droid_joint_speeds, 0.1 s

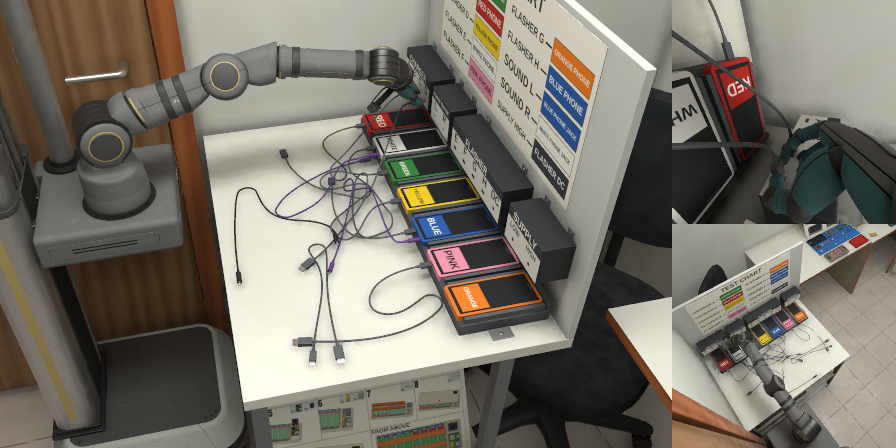R joints -10 67 -34 34 -101 -58 53, 740 94 926, 65 -5 -76, 5 100 -2, 5, tips 16 26 90, 19 50 91, 6 38 52. Torso joints 487. Base. Camera 253 -1234 1760, 16 74 -65, 97 -22 -1

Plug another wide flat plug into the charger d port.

[0.18, -0.03, 0.32, 0.22, 0.39, -0.03, -0.27, 1.00, 0.010, 0.021, -0.010, 0.006, -0.011, -0.010, 0.000, 0.000, 0.000, 0.000, 0.000, 0.000, 0.00]
